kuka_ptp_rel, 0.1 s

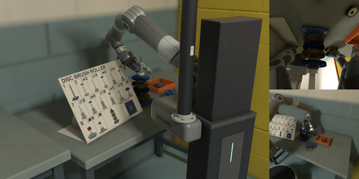R joints -28 54 -39 73 -23 116 19, 580 14 123, -53 -21 -82, 38 -93 -1, 118, tips 0 -72 176, 30 121 160, 0 69 178, -30 120 162. Torso joints 638. Base. Camera -873 792 651, 83 -44 -34, -47 -88 0

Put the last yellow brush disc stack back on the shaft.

PTP_REL {A1 1.29, A2 1.49, A3 0.58, A4 -3.93, A5 -1.43, A6 3.00, A7 -1.30}
GRIP(118.0)
